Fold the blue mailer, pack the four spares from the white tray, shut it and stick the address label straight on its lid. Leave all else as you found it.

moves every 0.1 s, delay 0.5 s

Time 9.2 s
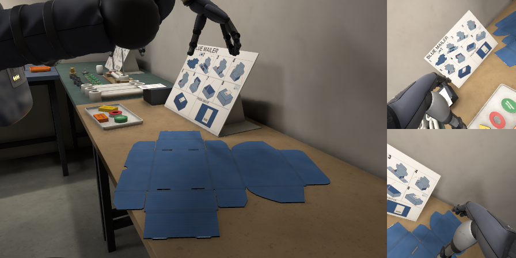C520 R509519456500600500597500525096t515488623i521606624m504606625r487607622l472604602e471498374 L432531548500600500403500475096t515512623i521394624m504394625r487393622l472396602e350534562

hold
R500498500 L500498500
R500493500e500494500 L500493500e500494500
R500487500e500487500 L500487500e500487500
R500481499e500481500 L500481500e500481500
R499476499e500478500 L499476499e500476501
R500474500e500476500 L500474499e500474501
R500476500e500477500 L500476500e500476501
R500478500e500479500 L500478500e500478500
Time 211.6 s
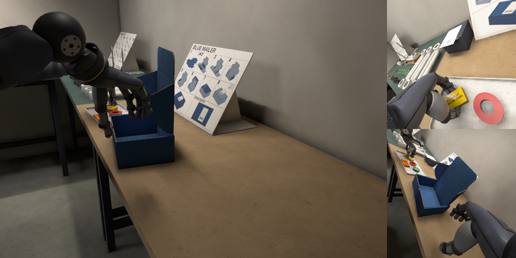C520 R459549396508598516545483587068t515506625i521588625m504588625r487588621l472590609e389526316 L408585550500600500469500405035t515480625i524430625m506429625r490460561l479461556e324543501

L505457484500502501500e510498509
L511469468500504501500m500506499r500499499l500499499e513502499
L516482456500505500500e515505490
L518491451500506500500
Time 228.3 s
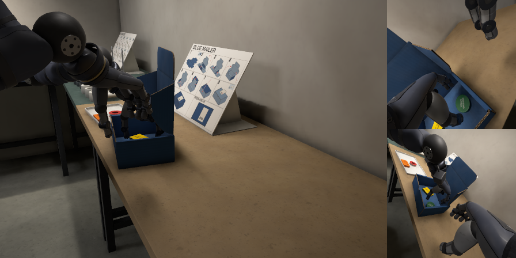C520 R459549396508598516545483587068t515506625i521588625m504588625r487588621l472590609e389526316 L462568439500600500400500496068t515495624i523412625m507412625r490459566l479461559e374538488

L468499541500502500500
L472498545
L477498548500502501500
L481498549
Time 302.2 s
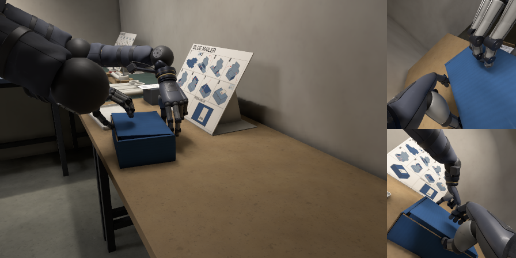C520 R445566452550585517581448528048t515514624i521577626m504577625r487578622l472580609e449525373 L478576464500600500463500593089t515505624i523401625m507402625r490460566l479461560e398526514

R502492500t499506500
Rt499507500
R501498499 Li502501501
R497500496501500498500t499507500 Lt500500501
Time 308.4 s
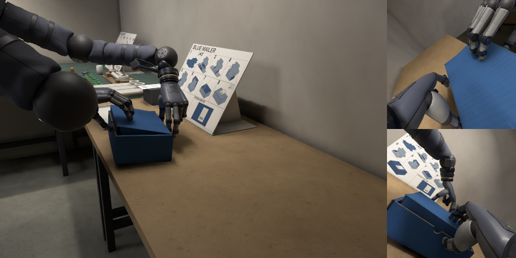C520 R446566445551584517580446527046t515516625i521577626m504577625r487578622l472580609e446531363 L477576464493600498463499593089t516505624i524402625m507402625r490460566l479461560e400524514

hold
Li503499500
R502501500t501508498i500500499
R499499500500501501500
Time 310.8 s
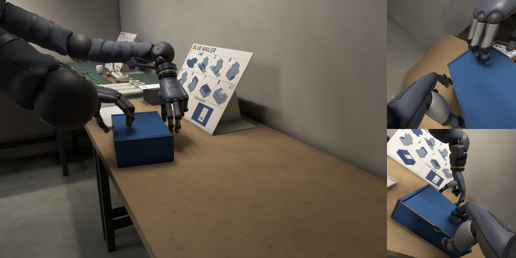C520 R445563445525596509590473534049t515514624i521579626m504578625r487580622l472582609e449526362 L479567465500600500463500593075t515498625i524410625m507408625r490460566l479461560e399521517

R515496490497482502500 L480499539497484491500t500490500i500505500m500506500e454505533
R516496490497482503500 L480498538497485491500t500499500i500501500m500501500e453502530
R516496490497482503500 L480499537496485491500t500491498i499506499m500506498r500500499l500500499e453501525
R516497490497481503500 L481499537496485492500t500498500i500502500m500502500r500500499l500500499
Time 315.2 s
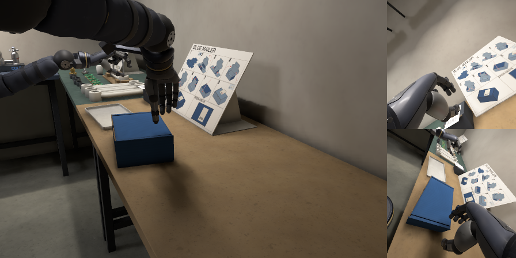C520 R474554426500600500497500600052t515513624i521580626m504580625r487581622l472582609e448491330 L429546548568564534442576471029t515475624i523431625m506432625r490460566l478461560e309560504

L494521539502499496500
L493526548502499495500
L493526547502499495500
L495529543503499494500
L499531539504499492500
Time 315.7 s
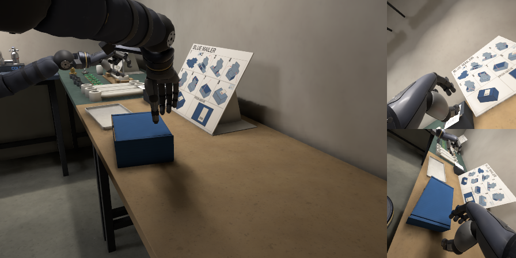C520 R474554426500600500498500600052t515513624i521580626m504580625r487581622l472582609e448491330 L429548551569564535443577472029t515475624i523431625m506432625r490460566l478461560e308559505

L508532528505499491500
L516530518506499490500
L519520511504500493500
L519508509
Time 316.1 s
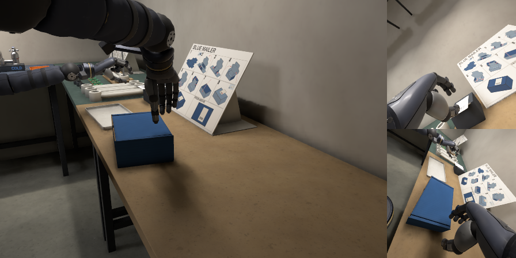C520 R474553426500600500498500600052t515513624i521580626m504580625r487581622l472582609e448491330 L426559571573557538450582474029t515475624i523431625m506432625r490460566l478461560e307555512

L518502509
L516501508
L510500506
hold
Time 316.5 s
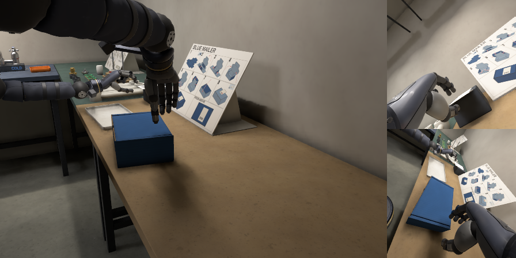C520 R474554426500600500498500600052t515513624i521580626m504580625r487581622l472582609e448491330 L431571580580544542461590480029t515475624i523431625m506432625r490460566l478461560e319559513

hold
hold
hold
Lt500495500i500503500m500503500
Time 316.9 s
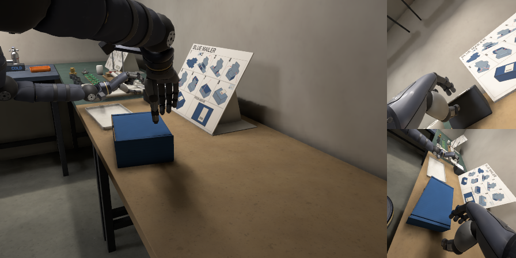C520 R474554426500600500498500600052t515513624i521580626m504580625r487581622l472582609e448491330 L438571584580544542461590480029t515475624i523431625m506432625r490460566l478461560e326558516

Lt500494500m500504500
Li500504500m500504500
Lt500495500i500504500m500504500
Lt500496500m500504500
Lt500496500i500504500m500504500
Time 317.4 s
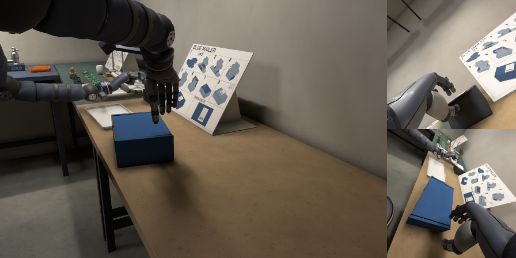C520 R474554426500600500498500600052t515513624i521580626m504580625r487581622l472582609e448491330 L438571584579544542461590480029t515475624i523431625m506432625r490460566l478461560e326558516

Lt500496500i500504500m500504500
Lt500496500i500504500m500504500
Lt500496500i500504500m500505500
Lt500495500i500504500m500505500
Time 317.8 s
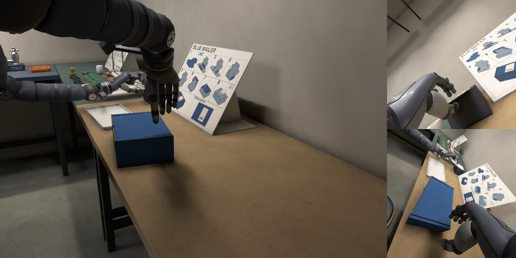C520 R474554426500600500498500600052t515513624i521580626m504580625r487581622l472582609e448491330 L438571584579544542461590480017t515469624i523436625m506437625r490460566l478461560e326558516

Lt500496500i500504500m500505500
Lt500495500i500504500m500505500
Li500504500m499500500
Lt500498499i500505500m500499499
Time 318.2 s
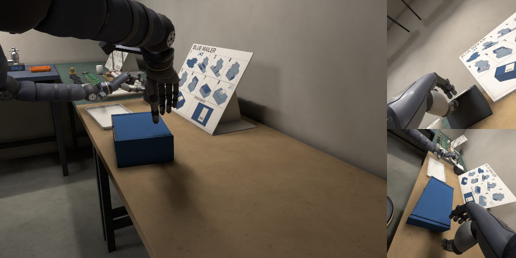C520 R474554426500600500498500600052t515513624i521580626m504580625r487581622l472582609e448491330 L438571584579544542461590480008t515464624i524441625m506442625r490460566l478461560e326558516

Lt500494498i499502499m500504498
Lt501488496i499504498m500508497r500499498l501500498
Lt502481493i498507496m499510496r500500497
Ll501500497
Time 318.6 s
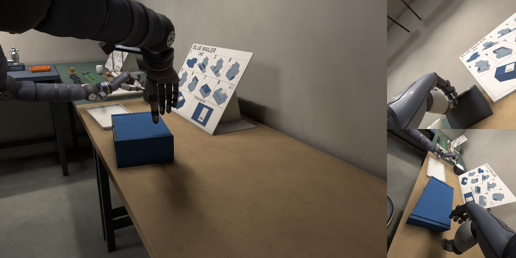C520 R474553426500600500497500600052t515513624i521580626m504580625r487581622l472582609e448491330 L438571584580544542461590480001t515461625i524445625m507445626r490460566l478461560e326558516

Li498508496m499510495r500500497l501500497
Li498508497r500500497
Lr500500497l501500498
Lr500500497l500500498
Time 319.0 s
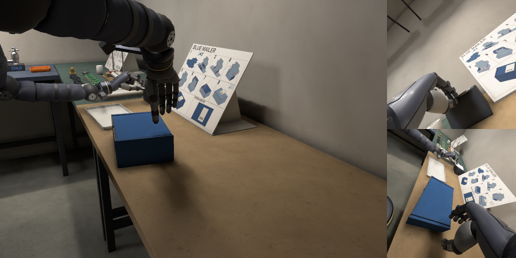C520 R474554426500600500497500600052t515513624i521580626m504580625r487581622l472582609e448491330 L438571584580544542461590480000t515459625i524445625m507445626r490460565l479461559e326558516

Ll500500498
L500501500m498510495r500499497l500500498
L500493499
L500483499l500499498
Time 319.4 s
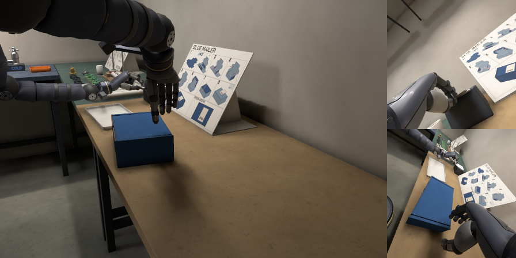C520 R474554426500600500498500600052t515513624i521580626m504580625r487581622l472582609e448491330 L438571584580543542461590480000t515457624i523446625m507446625r490460561l479461556e326558516

L499471499500500499500
L497464498501500497500r499499499
L496459498503500496500
L497459498503500495500r500499499l500499499
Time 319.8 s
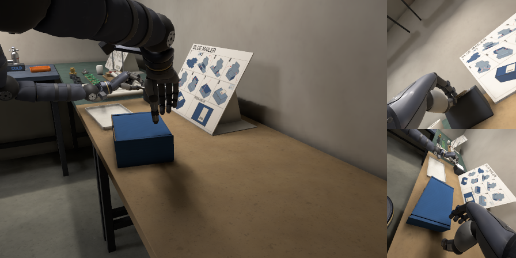C520 R474554426500600500498500600052t515513624i521580626m504580625r487581622l472582609e448491330 L438571584580544542461590480000t515457624i523446625m506446625r490460558l479461553e326558516

L498473499
hold
Lr499499499l500499500
L500500501
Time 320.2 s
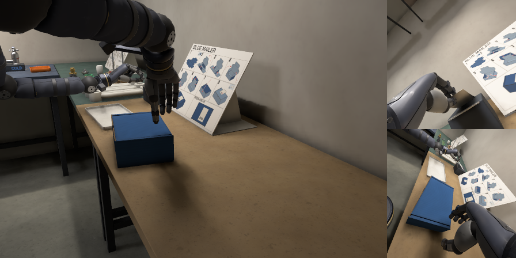C520 R474553426500600500498500600052t515513624i521580626m504580625r487581622l472582609e448491330 L437558583581541542463591481000t515457624i523446625m506447625r490459557l479460552e322557517

hold
hold
hold
Le498497504
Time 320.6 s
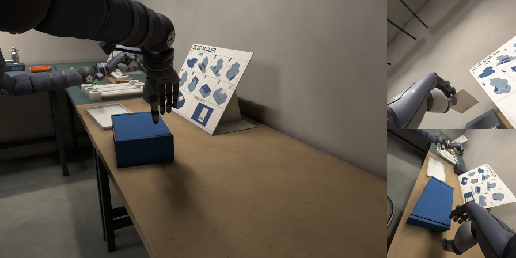C520 R474554426500600500497500600052t515513624i521580626m504580625r487581622l472582609e448491330 L437549583582538543467593483000t515457624i523446625m506447625r490458556l478459551e322557518

Le496494507
Le495493508
Le495494508
Le495493509
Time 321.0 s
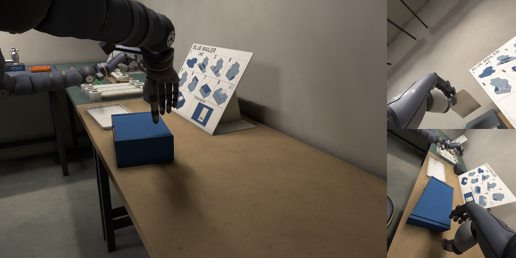C520 R474554426500600500497500600052t515513624i521580626m504580625r487581622l472582609e448491330 L437549583582538543467593483000t515457624i523446625m506447625r489457556l478458551e322557518

Le495492510
Le495491511
L500500499e495490512
Le495488513
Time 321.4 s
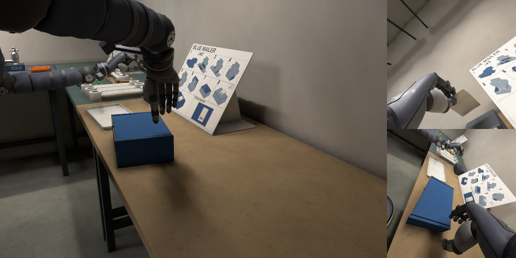C520 R474554426500600500498500600052t515513624i521580626m504580625r487581622l472582609e448491330 L437549583582538543467593482000t515457624i523446625m506447625r489457556l478458551e320554521

Le495486515
Le495484517
Le495481519
Lt502486494e497478520
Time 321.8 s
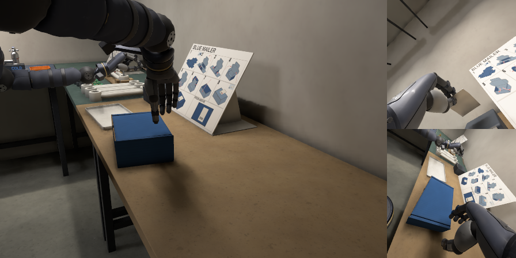C520 R474554426500600500498500600052t515513624i521580626m504580625r487581622l472582609e448491330 L437549583582538543467593483000t515457624i523446625m506447625r489457556l478458551e317550526

L501500500e498476521
Le500474521
Le501473521
Le503473520
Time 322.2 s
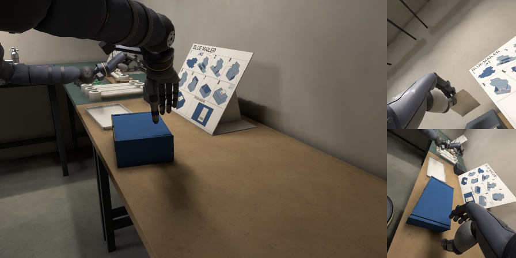C520 R474554426500600500497500600052t515513624i521580626m504580625r487581622l472582609e448491330 L437549583582537543467593482000t515457624i523446625m506447625r489457556l478458551e315543533

Le505474518
L501499490500501500500e503480513
R500500501 L502500469500502500500e499494503
L504500451500503500500e496507495
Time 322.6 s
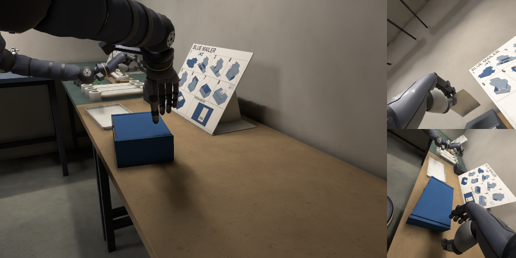C520 R474553426500600500498500600052t515513624i521580626m504580625r487581622l472582609e448490330 L437549583582537544467593482000t515457624i523446625m506447625r489457556l478458551e315532541

L505500444500503500500e497512492
L506500444500503500500
L506500446500503500500
L505500446500503500500
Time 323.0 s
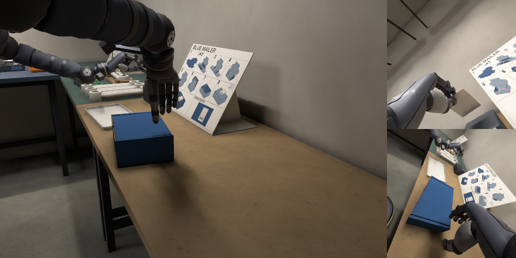C520 R474554426500600500498500600052t515513624i521580626m504580625r487581622l472582609e448491330 L437549580582537543467593483000t515457624i523446625m506447625r489457556l478458551e316525547

L505500446500503500500
L505500445500503500500
L506499446500503500500
L506499446500503500500e510523482
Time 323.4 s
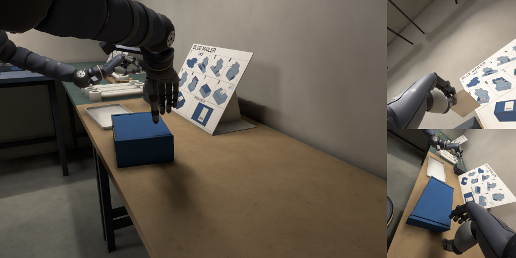C520 R474554427500600500497500600052t515513624i521580626m504580625r487581622l472582609e448490331 L440549556584538540466593484000t515457624i523446625m506447625r489457556l478458551e315531542

L505500446500503500500e512523480
L505500446500503500500e512523477
L505500446500503499500t502486495i498508496m500509495e513524475
L505500446500503499500e514523473
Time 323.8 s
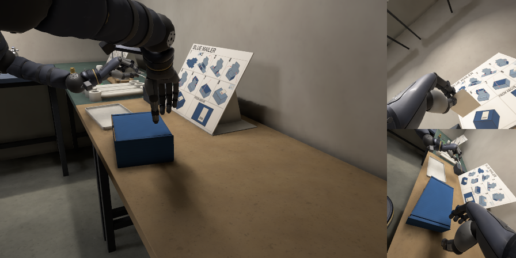C520 R474554427500600500497500600052t515513624i521580626m504580625r487581622l472582609e448490331 L442549533585538536465593485000t515457624i523446625m506447625r489457556l478458551e317541535

L505500446500503500500
L506499446500503500500
L506500446500503500500
L505500446500503500500
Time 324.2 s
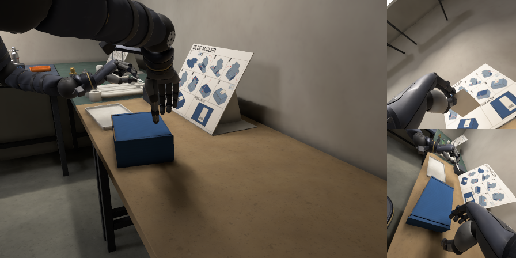C520 R474553427500600500498500600052t515513624i521580626m504580625r487581622l472582609e448490331 L445549510586538533465593487000t515457624i523446625m506447625r489457556l478458551e323552525

L505500446500503500500
L505501447500503500500
L505501447500503500500e517510467
L504506454500503500500e515507473
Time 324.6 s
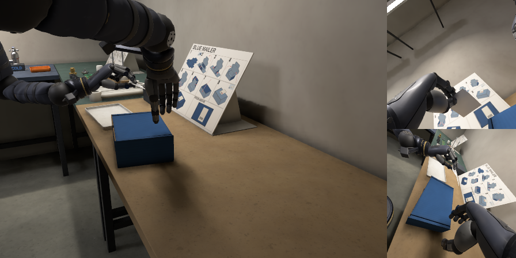C520 R474554427500600500498500600052t515513624i521580626m504580625r487581622l472582609e448490331 L447548486588537530465593488000t515457624i523446624m507447625r489457556l478458551e329561511

L503516467e509504482
L500524481499502501500
L496525491498501504500
L493522497498500507500
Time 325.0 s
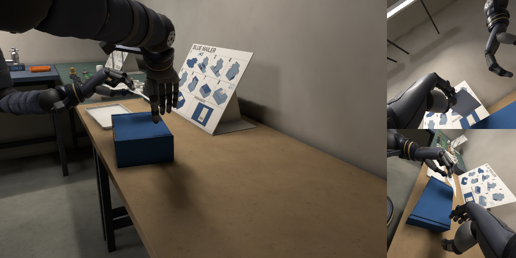C520 R474554427500600500497500600052t515513624i521580626m504580625r487581622l472582609e448491331 L450549463589537527464593490000t515457624i523446624m507447625r489457556l478458551e336567496

L491517498498500510500
L492512499498500509500
hold
hold
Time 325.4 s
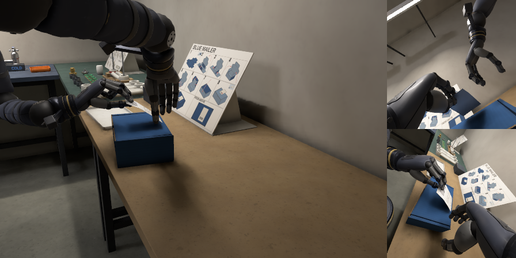C520 R474554427500600500497500600052t515513624i521580626m504580625r487581622l472582609e448491331 L451556450589538524463592490000t515457624i523446624m507447625r489457556l478458551e338568490

hold
hold
R494504518495500498500 L501500499500499500500
R489509537490500497500e521491542 L501500499500498500500
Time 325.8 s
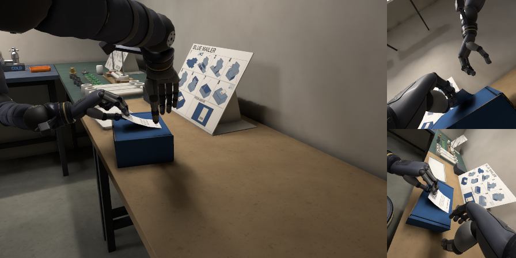C520 R474554427500600500497500600052t515513624i521580626m504580625r487581622l472582609e448491331 L447563449584549523452587487000t515457624i523446624m507447625r489457556l478458551e334568488

R488511546488499497500e523489554 L501500500
R489512544488499497500 Li499507498m499510495
R490516534491499497500
R493519521495500498500
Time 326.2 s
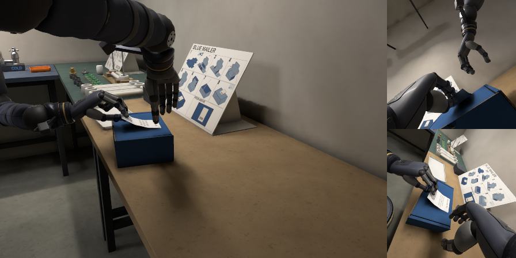C520 R474554427500600499498501600052t515513624i521580626m504580625r487581622l472582609e450490333 L447563449584550523452587487000t515457624i523446624m507447625r489457556l478458551e334568488

R497518509498500499500
R499515503
R500512500
R500510500
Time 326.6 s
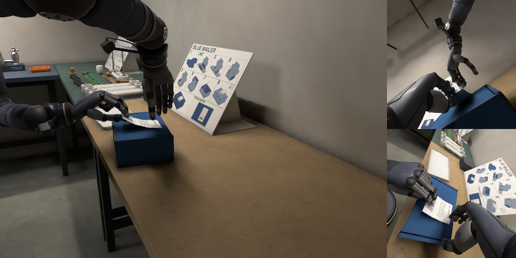C520 R469559445505598482497518598052t515513624i521580626m504580625r487581622l472582609e457488356 L448563449583550525452587486000t515457624i523446625m507448625r489457556l478458551e334568487

R500509498i500503500
Ri500505500
hold
Ri500507501m500501501
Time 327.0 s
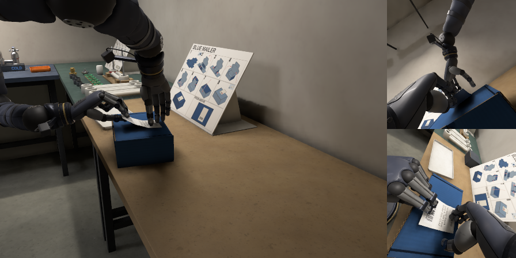C520 R468566449506598479497521598051t515513624i521578626m504580625r487581622l472582609e458490360 L448563449583550525452587486000t515458624i523447625m507448625r489457556l478458551e334568487

Lt500489496i499505498m499507496
Ri500508501 Lt500496499i500502499m499503499
Ri501509501 Lt500501500i500499500m500499500
Lt500502500i500498500m500498500
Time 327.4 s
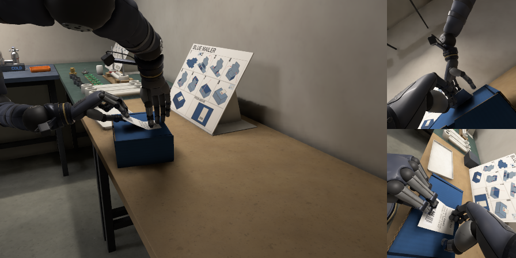C520 R468566449506598481497519598050t515513624i521576625m504580625r487581622l472582609e458491359 L448563449583549525452587486000t515458624i523447625m507448625r489457556l478458551e334568487

Ri501510501m500501501 Lt500503500i500496500m501496500
Ri500511501 Lt500504500i500495500m500495500
Lt500507499m500494500r500500503l501502503
Ri500512501 Lt500507499r500501504l501503504
Lr501502507l500501504
